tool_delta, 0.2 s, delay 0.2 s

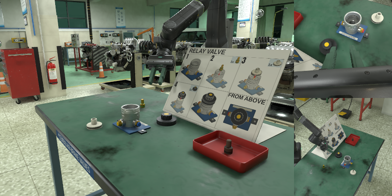R 30 169 895, -28 67 -68, -92 1 39, 30. Camera 1111, -1 26 97, 100 3 0

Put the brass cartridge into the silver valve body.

R436576474486500512500
